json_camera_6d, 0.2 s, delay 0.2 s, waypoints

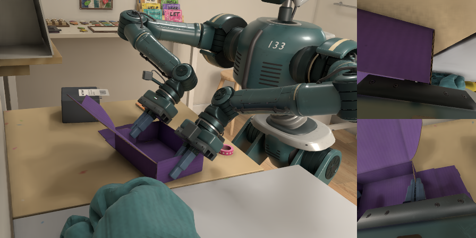R -121 36 1015, -66 73 -17, -58 -36 73, 1. L -14 121 872, -63 77 -13, 58 36 -73, 7. Base. Camera 1275, 7 -92 -39
{"right": {"position": [-0.121, 0.036, 1.015], "rotation": [-0.470, -0.586, -0.660, -0.581, -0.357, 0.731], "gripper": 0.001}, "left": {"position": [-0.014, 0.121, 0.872], "rotation": [0.514, 0.533, 0.672, 0.584, 0.356, -0.729], "gripper": 0.007}, "base": [0.000, 0.000, 0.000]}

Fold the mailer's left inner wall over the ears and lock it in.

{"right": {"position": [-0.121, 0.041, 1.017], "rotation": [-0.482, -0.575, -0.661, -0.578, -0.359, 0.733], "gripper": 0.000}, "left": {"position": [-0.010, 0.134, 0.878], "rotation": [0.514, 0.539, 0.668, 0.581, 0.354, -0.733], "gripper": 0.000}, "base": [0.000, 0.000, 0.000]}
